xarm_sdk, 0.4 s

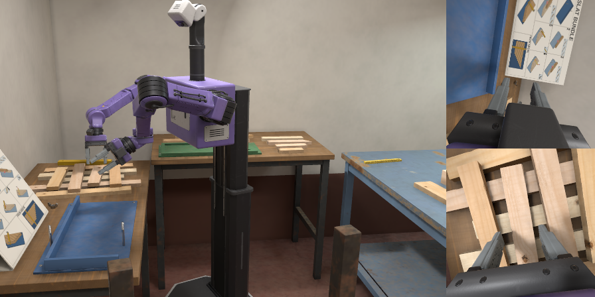R 404 -352 906, 10 29 -95, 95 -32 1, 66. L 482 37 1008, 88 2 -47, 47 -18 87, 42. Base. Camera 815 1661 1530, -45 -85 -27, -88 47 1
right.set_servo_cartesian([404.1, -351.7, 906.4, 179.7, -17.8, 71.5])
right.set_gripper_position(597)
left.set_servo_cartesian([482.2, 36.6, 1008.2, 118.6, -9.5, 85.9])
left.set_gripper_position(381)
base.move(0.0, 0.0, 0.0)

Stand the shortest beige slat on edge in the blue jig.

right.set_servo_cartesian([408.8, -342.4, 873.7, 179.6, -17.8, 71.5])
left.set_servo_cartesian([482.4, 36.5, 1008.1, 118.7, -9.5, 85.9])
